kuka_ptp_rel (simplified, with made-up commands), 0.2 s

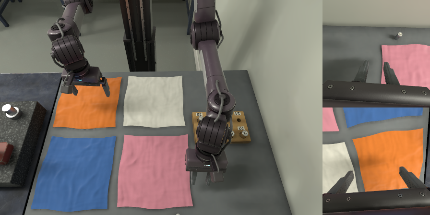R joints -17 -2 -13 122 -21 -107 32, 339 -121 1024, 0 0 -100, 0 -100 0, 110. L joints 17 9 3 77 -25 -67 22, 620 273 979, 42 0 -91, 0 -100 0, 35. Torso joints 946. Base. Camera 727 151 1626, -49 -2 -87, -5 100 1

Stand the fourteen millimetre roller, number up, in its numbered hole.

L: PTP_REL {A1 6.15, A2 -0.60, A3 -4.66, A4 -7.69, A5 3.76, A6 1.47, A7 -0.04}
L: GRIP(32.0)
